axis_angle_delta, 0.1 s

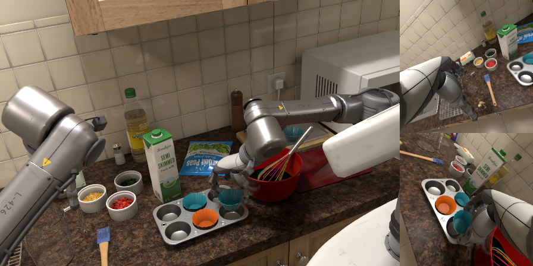R 558 -39 85, 0 -1 -100, 92 40 -1, 68, tips 12 8 134, 26 92 136, 7 92 136, -11 44 67. L 543 341 311, 0 0 -100, -100 0 0, 104, tips 9 10 133, 25 -112 135, 7 -113 135, -11 -113 131. Base. Camera -110 371 735, 78 -39 -49, -50 -86 -10

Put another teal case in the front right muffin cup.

right position: 0.1 0.0 -0.4; rotation: 0.60 -0.25 0.76 0.3; gripper: 6.5; thumb: 0.0 0.1 0.0; index: 0.0 -0.1 0.0; middle: 0.0 -0.1 0.0; ring: 0.0 0.0 0.0
left position: 0.0 0.0 0.0; rotation: 0.93 -0.37 -0.01 0.1
base: 0.0 0.0 0.0
